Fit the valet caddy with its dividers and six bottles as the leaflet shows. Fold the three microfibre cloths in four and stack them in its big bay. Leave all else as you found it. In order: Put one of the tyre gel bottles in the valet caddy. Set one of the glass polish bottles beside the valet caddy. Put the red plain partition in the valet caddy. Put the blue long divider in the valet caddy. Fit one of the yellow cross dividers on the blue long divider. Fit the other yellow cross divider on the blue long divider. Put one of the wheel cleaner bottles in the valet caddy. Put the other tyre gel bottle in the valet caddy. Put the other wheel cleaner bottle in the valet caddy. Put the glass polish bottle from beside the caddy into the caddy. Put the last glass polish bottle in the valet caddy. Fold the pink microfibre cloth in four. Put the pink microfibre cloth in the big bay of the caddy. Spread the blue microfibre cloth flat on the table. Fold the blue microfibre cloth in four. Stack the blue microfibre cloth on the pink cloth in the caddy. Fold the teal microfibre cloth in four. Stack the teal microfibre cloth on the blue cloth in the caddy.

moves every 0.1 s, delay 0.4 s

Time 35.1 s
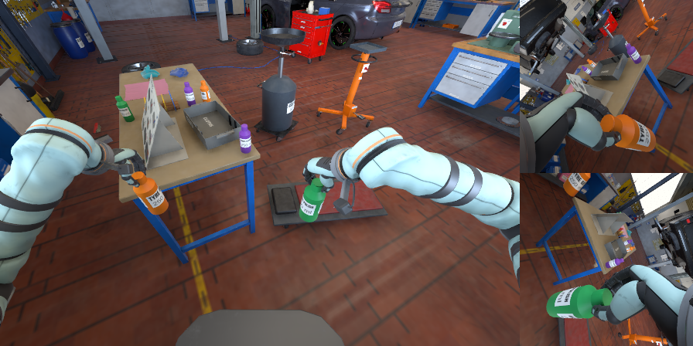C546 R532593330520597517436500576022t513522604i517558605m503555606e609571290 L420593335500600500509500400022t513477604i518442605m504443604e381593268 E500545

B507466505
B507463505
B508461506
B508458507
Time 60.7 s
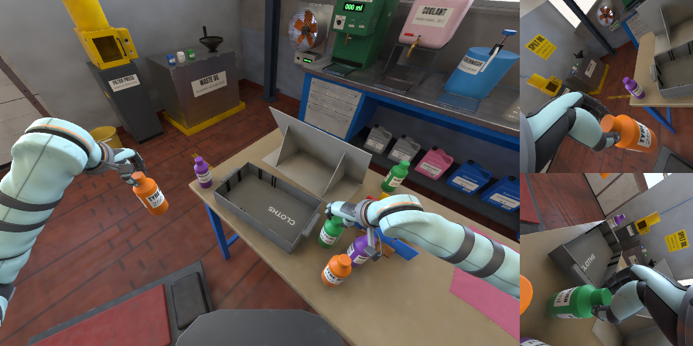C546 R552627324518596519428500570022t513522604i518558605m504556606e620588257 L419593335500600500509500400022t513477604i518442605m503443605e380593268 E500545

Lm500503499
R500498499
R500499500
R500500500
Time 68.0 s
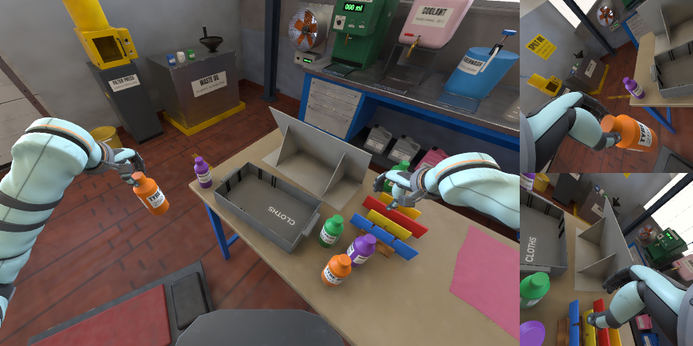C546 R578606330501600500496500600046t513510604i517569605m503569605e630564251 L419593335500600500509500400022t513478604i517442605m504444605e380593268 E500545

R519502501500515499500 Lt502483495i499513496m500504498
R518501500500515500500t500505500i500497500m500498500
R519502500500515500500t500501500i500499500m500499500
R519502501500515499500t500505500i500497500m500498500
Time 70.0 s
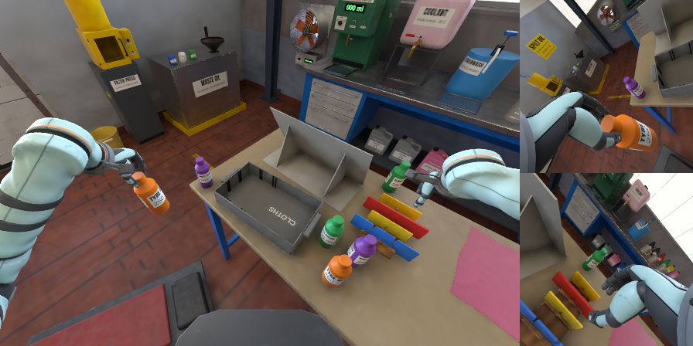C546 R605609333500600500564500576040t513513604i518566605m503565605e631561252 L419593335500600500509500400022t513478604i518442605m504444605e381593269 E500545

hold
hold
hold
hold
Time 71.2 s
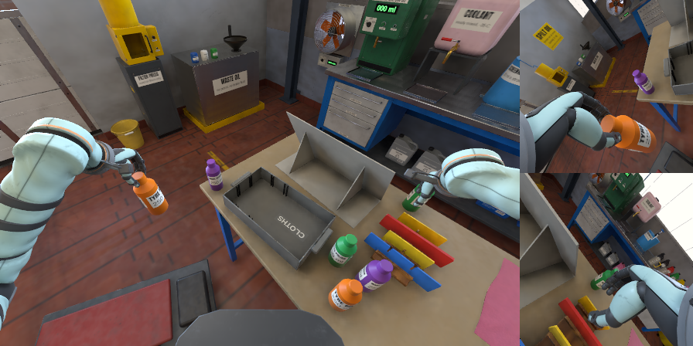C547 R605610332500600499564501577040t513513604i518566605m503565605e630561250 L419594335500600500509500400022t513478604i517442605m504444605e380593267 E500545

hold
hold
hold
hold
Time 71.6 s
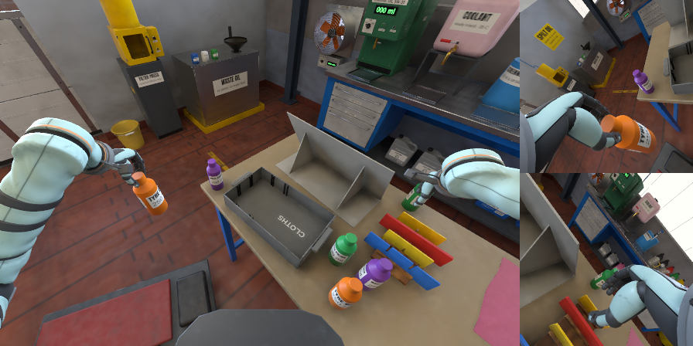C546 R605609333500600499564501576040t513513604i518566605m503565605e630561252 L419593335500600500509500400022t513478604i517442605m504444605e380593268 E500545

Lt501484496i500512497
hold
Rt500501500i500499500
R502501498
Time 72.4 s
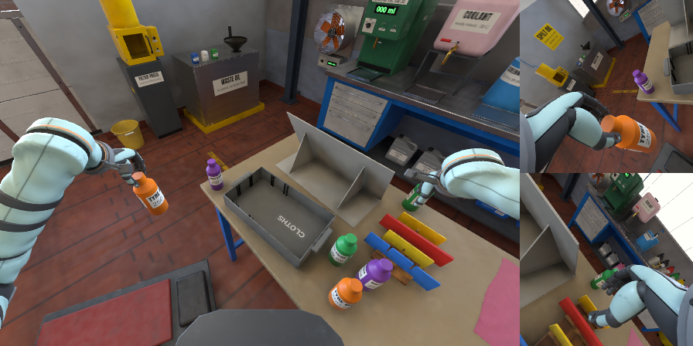C546 R605609333500600499564501576040t513513604i518566605m503565605e630561251 L419594335500600500509500400023t513478605i518442605m504444605e380593268 E500545

R511516492501503500500
R511517492500504500500t500503500i500498500m500499500 Lt501486496
R510517492500504500500t500508499i500495499m500497499
R510517492500503499500t500503500i500498500m500499500
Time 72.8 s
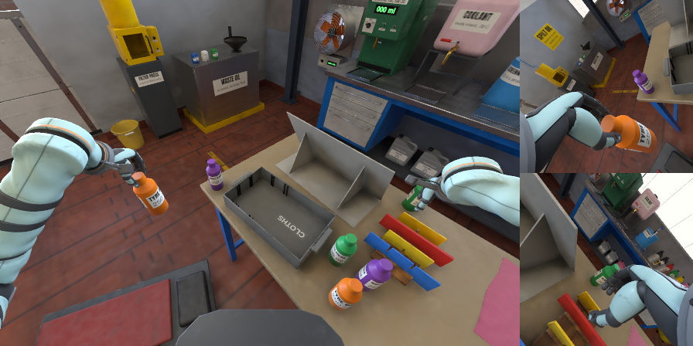C546 R608614331500600499567501575039t513513605i518565605m503565605e630562249 L419593335500600500509500400023t513478605i518442605m504444605e380593268 E500545

R510517491500503499500t500499500i501500500
R510515492500503500500i500502500 Lt502485496i500511497
R509513493500503500500t500498500i500501500m500499500 Lt502484496
R507511494501503500500m500499500
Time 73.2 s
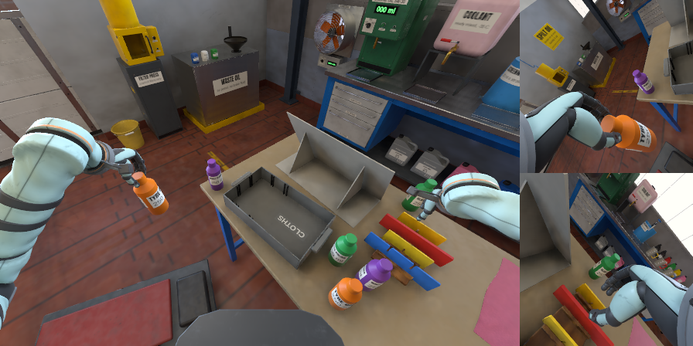C546 R612622328499600500570501571034t513516604i517563605m503564605e631564246 L419594335500600500509500400023t513478605i518442605m504444605e380593268 E500545

R505508496
R503504497500501500500 Lt502486496
hold
hold
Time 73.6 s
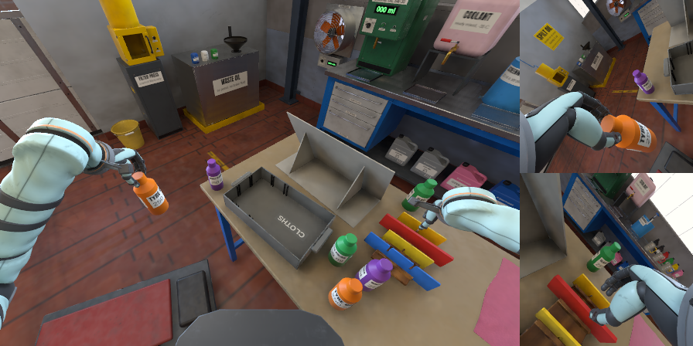C546 R617630325500600499574501568035t513516604i518563605m503563605e631567243 L419594335500600500509500400023t513478605i518442605m504444605e380593268 E500545

Lt501487496
hold
Lt502486496
Lt502484496i499512497m500504499
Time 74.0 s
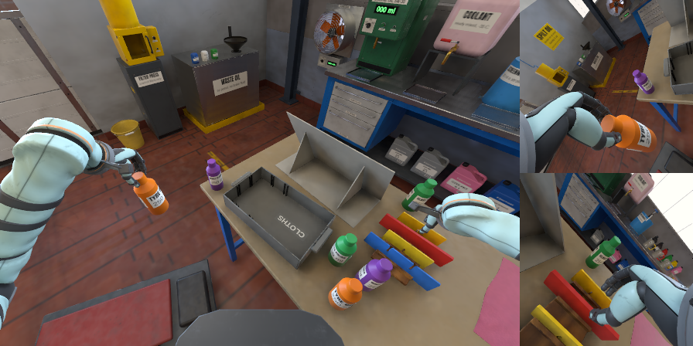C546 R618633324500600500575500566034t513516604i518563605m503562605e630568242 L419594335500600500509500400023t513478605i518442605m504444605e380593268 E500545

Lt502482495i499513496m500504498
hold
R500501499t500502500i500499500m500499500
R500504499t501508499i500496500m500497500 Lt502483495
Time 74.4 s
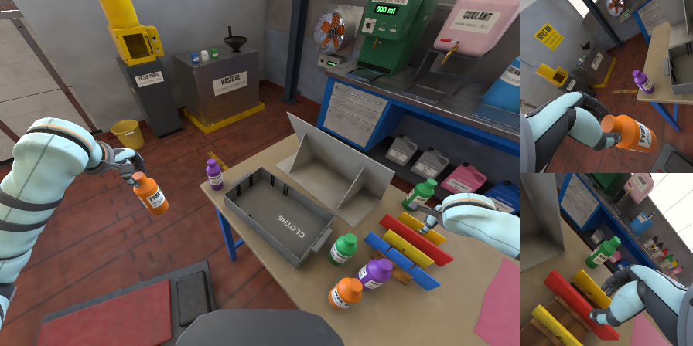C546 R618632324500600500575500566034t513516604i518563605m503562605e630568242 L419594335500600500509500400023t513478604i518442605m504444605e380593268 E500545

R501508499500501500500t500502500i500499500m500499500
R502511499500502499500t501511498i500493499m500496499
R501513499t499499500i500499500m500499500
R500514499t500504500i500497500m500498500
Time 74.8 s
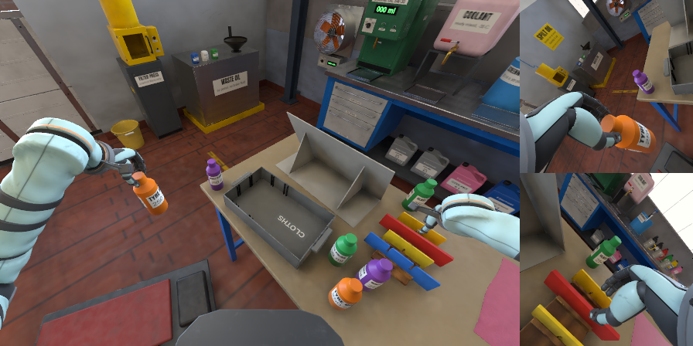C546 R618633324500600500575500566033t513517604i518562605m503562605e630568242 L419594335500600500509500400022t513478604i518442605m504444604e380593268 E500545

R500514499t500508498i500495499m500496499
R500514499t500501500i500499500m500499500
R500513499t500496501i500501501
R500511499m500501501
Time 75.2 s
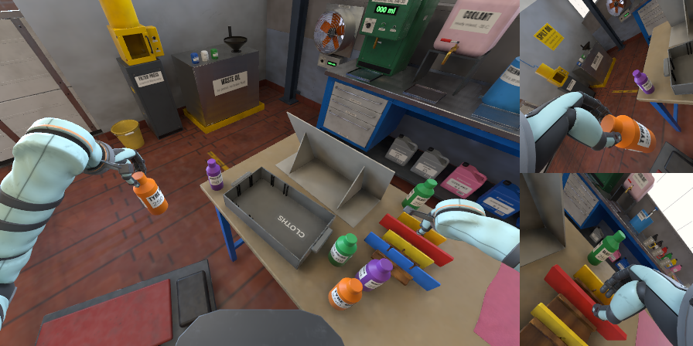C546 R619639324500600500576500565023t513523604i518558605m503559605e629573243 L419594335500600500509500400022t513478604i518442605m504444604e380593268 E500545

R500509499 Lt502482494
R500506499
R500503499
Li499514496
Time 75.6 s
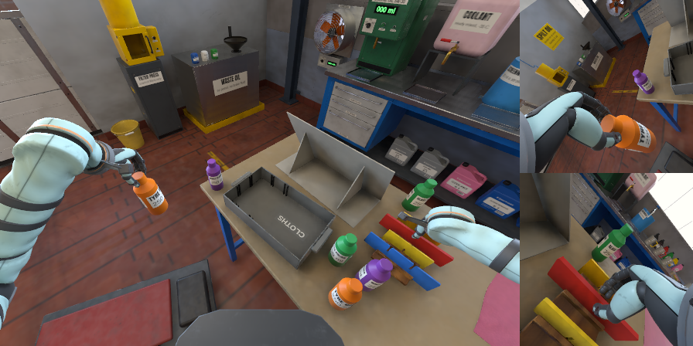C546 R619646324500600500576500565022t513523604i518557605m503558605e627579243 L419594335500600500509500400022t513478604i518442605m504444604e380593268 E500545

Lt502481495m500505499
hold
Rt500501500i500498500m500499500
Rt500505500i500494500m500495500 Lt502483495
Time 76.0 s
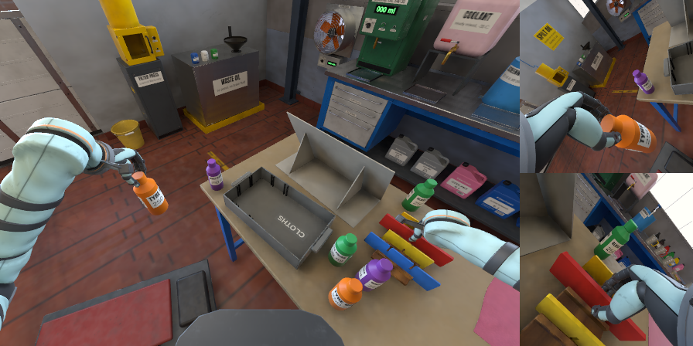C546 R619649324500600500576500565024t513521604i518558606m503558605e627580243 L419594335500600500509500400022t513478604i518442605m503444604e380593268 E500545

Ri500494500m500495500 Lt502485496i499512497m501503499
Rt500505500i500493500m500495500 Lt502487496i499511497
Rt500504500i500493500m500495500 Lt502488497i499510497m500502499
Rt500504500i500493500m500495500 Lt501490497i499509497
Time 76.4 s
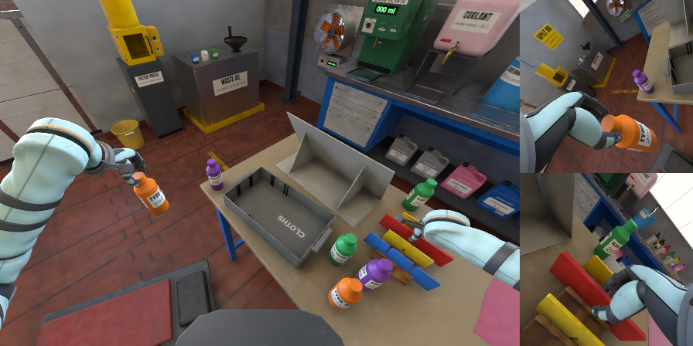C546 R619649324500600500576500565023t513522604i518557606m503557605e627580243 L419594335500600500509500400022t513478605i518442605m503444605e380593268 E500545

Rt500504500i500493500m500494500 Lt501489497
Rt499505500m500494500 Lt501486496i500510497
Rt499500500i500498499m500494500 Lt501482495i500513497m501504499
Rt500509497i499491497m500497498 Lt502478493i500515496m501505498
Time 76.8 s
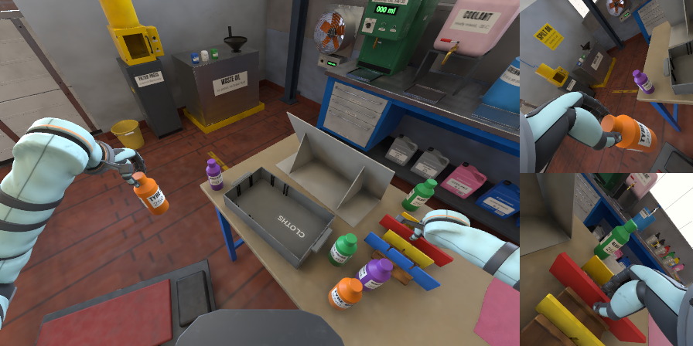C546 R619649324500600500576500565010t513527605i518549606m503551606e627580243 L419594335500600500509500400023t514478605i518442605m504444605e380593268 E500545

Rt503524490i498483493m500494496 Li499516495
Rt505536480i497475487m501490493 Lm500506498
Rt505537478i497473485m501489493 Lt502481494i499515495
Rt505537478m501488493 Li499514496m500505499
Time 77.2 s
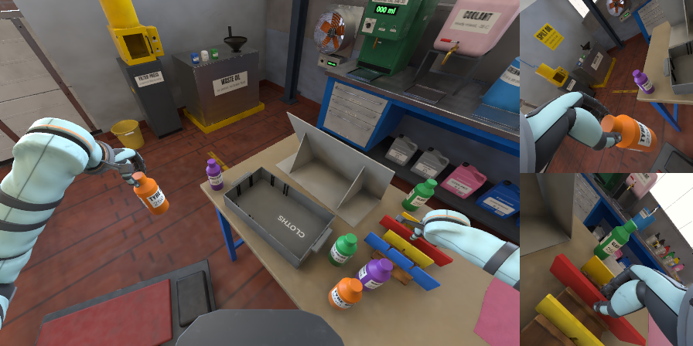C546 R619648324501600500576500565006t513527605i518545606m503545606e627580243 L419594335500600500509500400022t513478605i518442605m504444605e380593268 E500545

Rt505536479i496472484 Lt502482495
Lt502483495i499513496
R499499499500501500500 Lt501484495m500504498
Lt501485496i500512497
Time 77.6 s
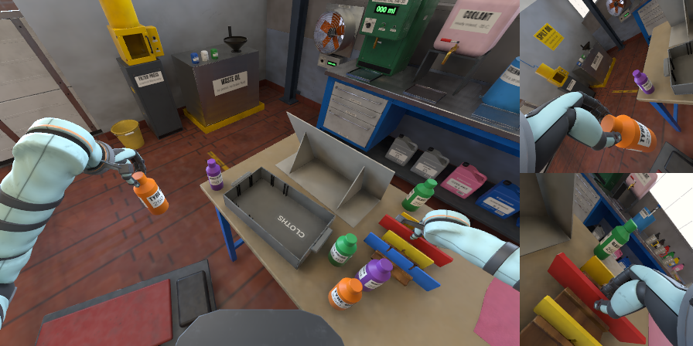C546 R619649324500600500576500565002t513531604i518545606m505545605e627580243 L419594335500600500509500400022t513478605i518442605m504444605e380593268 E500545

Lt501486496i500511497m500503499
hold
Lt501485496
hold
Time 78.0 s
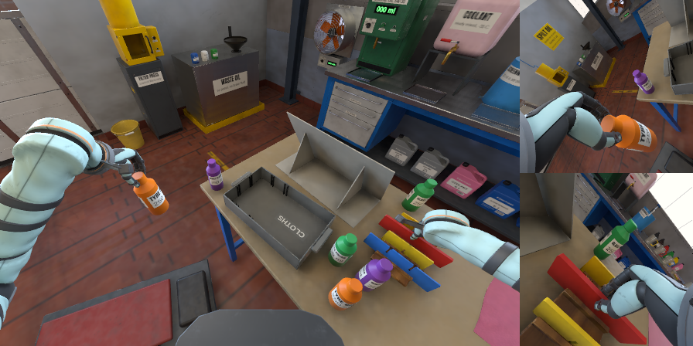C546 R619649324500600500577500564002t512530604i518544606m501545605e627581243 L419594335500600500509500400022t513478605i517442605m504444605e380593268 E500545

R500496499
R500492499
R500487499
R499483498 Lt501486496
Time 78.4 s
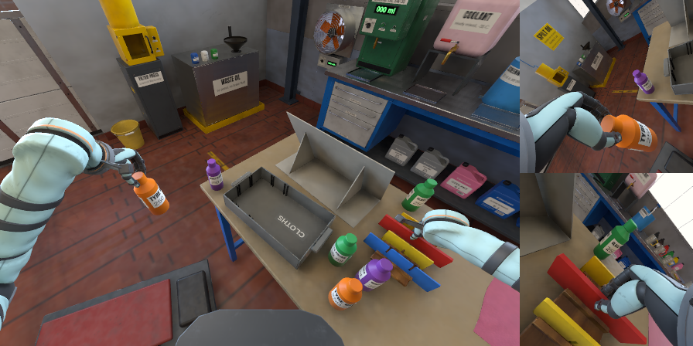C546 R619649324500600500577500564002t512530604i518544606m501545605e627581243 L419594335500600500509500400023t513478605i517442605m503444605e380593268 E500545

R499481498
R500481499
R500481499
R500482499500499501500
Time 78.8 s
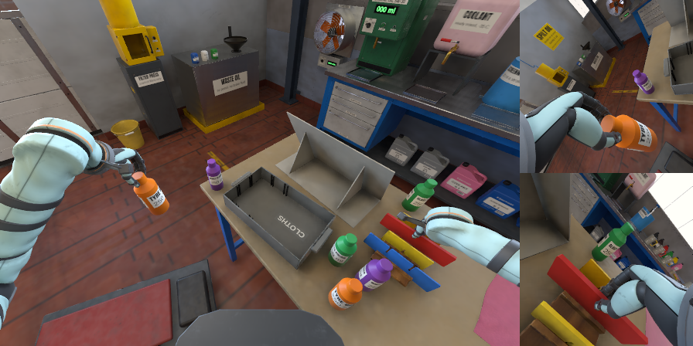C546 R619645324500600500577500564002t512530604i518544606m501545605e627579243 L419594335500600500509500400023t513478605i517442605m503444605e380593268 E500545

R500484499
R500488498
R500492499
hold
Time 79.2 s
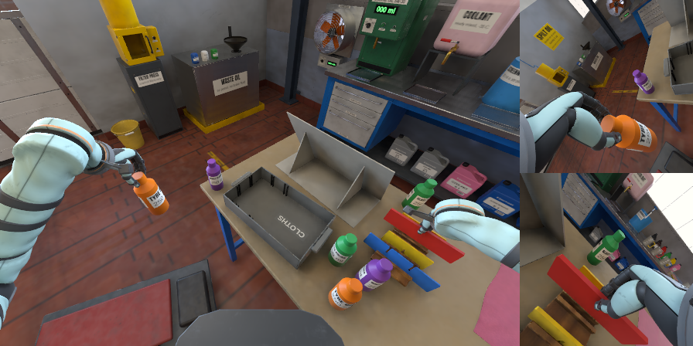C546 R619637324500600500577500564002t512530604i518544606m501545605e629574242 L419594335500600500509500400023t513478605i517442605m503444605e380593268 E500545

hold
R499497499
R498490498500499500500
R498481498500498500500
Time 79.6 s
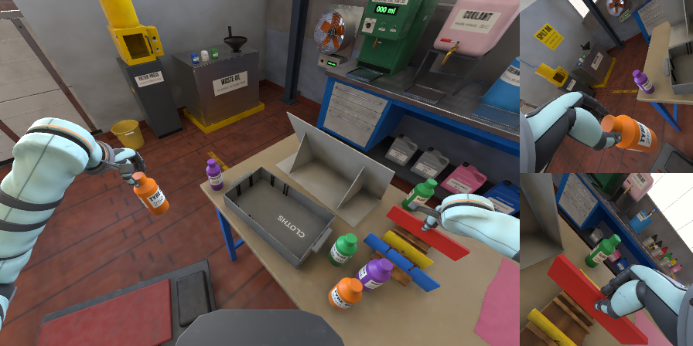C546 R619634324500600500576500565002t512530604i518544606m501545605e630570242 L419594335500600500509500400023t513478605i517442605m503444605e380593268 E500545

R497472498500496500500
R496466498501495499500
R492465496501493499500
R488466495500490500500
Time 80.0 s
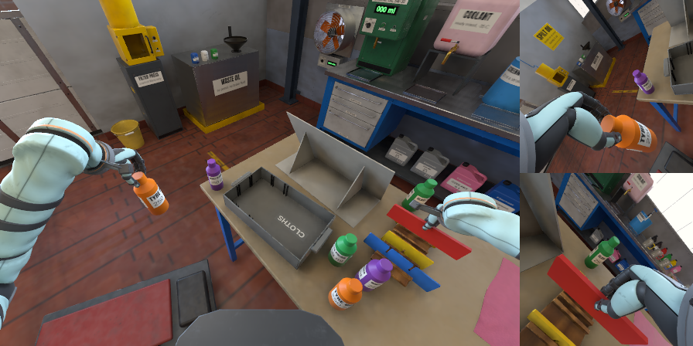C546 R619631324500600500575500566002t512530604i518544606m501545605e630568242 L419594335500600500509500400023t513478605i517442605m503444605e380593268 E500545

R484473494499487500500e499461497
R480481493500486500500e497466498
R478488492500485500500
R478492492500485501500
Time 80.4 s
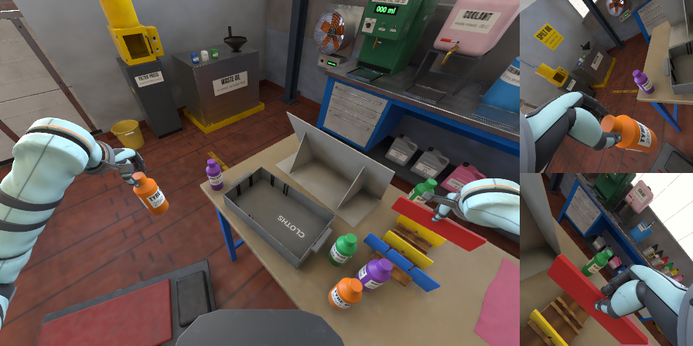C546 R616617323501600501569499573002t512530604i518544606m501545605e632556241 L419594335500600500509500400023t513478605i517442605m503444605e380593268 E500545

R477494492500485501500e498491496
R477495492500485500500i497472483m503487493e502508492 Lt500485496
R477496492500485500500e503510492
R475496493500485500500
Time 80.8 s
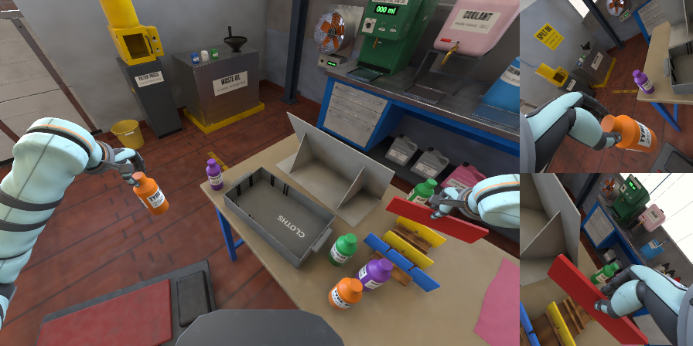C546 R607610320501600501551499586002t512530604i518544606m501545605e631541239 L419594335500600500509500400023t513478605i517442605m503444605e380593268 E500545

R472496495500485500500m499489494
R468496497500485501500
R465497500500487501500 Lt501486496
R463497503500490500500i497473484m501487493
